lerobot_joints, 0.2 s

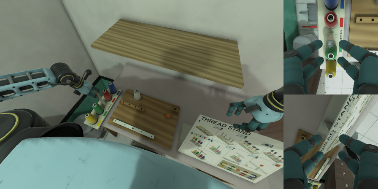R joints 79 82 -74 130 -88 95 24, 361 -300 335, 0 -1 -100, -91 -41 1, 29, tips 19 -23 131, 19 23 131, -19 23 131, -19 -23 131. L joints 77 106 -100 132 -111 59 -63, 343 401 219, 24 0 -97, -7 -100 -2, 28, tips 19 22 131, 19 -22 131, -19 -22 131, -19 21 131. Torso joints 844. Base. Head 18 58. Camera 118 22 730, 50 16 -85, 31 -95 0
{"right_j1.pos": 79.3, "right_j2.pos": 82.2, "right_j3.pos": -74.0, "right_j4.pos": 130.2, "right_j5.pos": -88.0, "right_j6.pos": 95.4, "right_j7.pos": 23.6, "right_grip.pos": 26, "right_thumb_x.pos": 18.6, "right_thumb_y.pos": -23.1, "right_thumb_z.pos": 131.1, "right_index_x.pos": 18.6, "right_index_y.pos": 22.5, "right_index_z.pos": 130.8, "right_middle_x.pos": -18.6, "right_middle_y.pos": 23.0, "right_middle_z.pos": 131.1, "right_ring_x.pos": -18.6, "right_ring_y.pos": -22.6, "right_ring_z.pos": 130.9, "left_j1.pos": 76.8, "left_j2.pos": 105.9, "left_j3.pos": -99.9, "left_j4.pos": 131.7, "left_j5.pos": -110.5, "left_j6.pos": 58.7, "left_j7.pos": -63.4, "left_grip.pos": 25, "left_thumb_x.pos": 18.9, "left_thumb_y.pos": 21.9, "left_thumb_z.pos": 130.6, "left_index_x.pos": 18.6, "left_index_y.pos": -22.4, "left_index_z.pos": 131.1, "left_middle_x.pos": -18.6, "left_middle_y.pos": -21.6, "left_middle_z.pos": 131.2, "left_ring_x.pos": -18.6, "left_ring_y.pos": 21.3, "left_ring_z.pos": 131.1, "t1.pos": 843.9, "forward.pos": 0.0, "left.pos": 0.0, "turn_left.pos": 0.0, "pan.pos": 17.9, "tilt.pos": 57.9}

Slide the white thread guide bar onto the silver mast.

{"right_j1.pos": 79.3, "right_j2.pos": 82.3, "right_j3.pos": -74.0, "right_j4.pos": 130.2, "right_j5.pos": -88.0, "right_j6.pos": 95.4, "right_j7.pos": 23.6, "right_grip.pos": 27, "right_thumb_x.pos": 18.6, "right_thumb_y.pos": -22.9, "right_thumb_z.pos": 131.0, "right_index_x.pos": 18.6, "right_index_y.pos": 22.9, "right_index_z.pos": 130.9, "right_middle_x.pos": -18.6, "right_middle_y.pos": 23.0, "right_middle_z.pos": 130.7, "right_ring_x.pos": -18.6, "right_ring_y.pos": -22.3, "right_ring_z.pos": 130.7, "left_j1.pos": 79.2, "left_j2.pos": 108.0, "left_j3.pos": -93.4, "left_j4.pos": 136.4, "left_j5.pos": -104.0, "left_j6.pos": 66.6, "left_j7.pos": -68.9, "left_grip.pos": 32, "left_thumb_x.pos": 18.9, "left_thumb_y.pos": 25.8, "left_thumb_z.pos": 130.6, "left_index_x.pos": 18.6, "left_index_y.pos": -26.4, "left_index_z.pos": 131.0, "left_middle_x.pos": -18.6, "left_middle_y.pos": -26.1, "left_middle_z.pos": 131.2, "left_ring_x.pos": -18.6, "left_ring_y.pos": 25.9, "left_ring_z.pos": 131.1, "t1.pos": 843.9, "forward.pos": 0.0, "left.pos": 0.0, "turn_left.pos": 0.0, "pan.pos": 17.8, "tilt.pos": 57.9}
